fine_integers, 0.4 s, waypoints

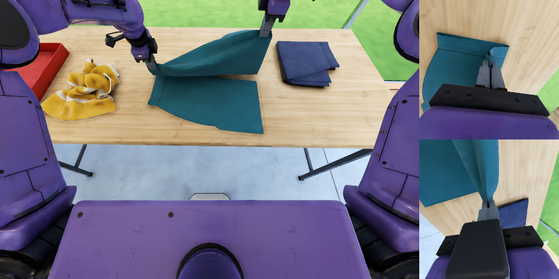R 665 -183 233, 25 0 -97, 97 -5 25, 4. L 652 227 113, 25 0 -97, 97 -1 25, 7. Base. Head 0 64. Camera 112 0 544, 44 0 -90, 0 -100 0
66513,-18324,23261,21432,20339,2701,410,65154,22718,11292,20970,20830,2613,702,0,0,0,-5,11199

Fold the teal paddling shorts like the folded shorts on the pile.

61237,-18335,21783,20874,19874,3596,0,63543,22859,10382,20430,20310,3485,784,-17,0,-1,-2,11182
